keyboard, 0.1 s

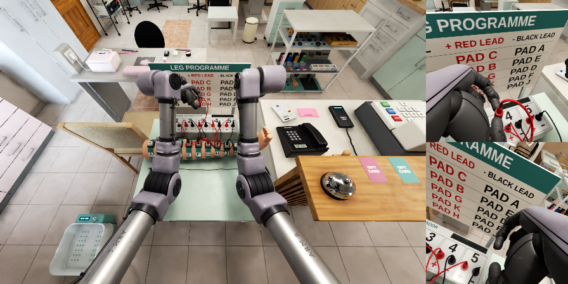R 112 457 450, -20 98 -6, 5 7 100, 9, tips 16 29 109, 22 63 110, 5 44 74, -11 40 66, -27 38 60. L -56 458 453, 58 80 -16, -5 -16 -99, 1, tips 15 -35 108, 22 -56 110, 5 -46 62, -12 -44 55, -28 -41 51. Base. Head 0 60. Camera 1570, 0 87 50, 100 0 0

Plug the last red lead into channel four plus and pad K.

L> x1 B -17 -21 -0.1
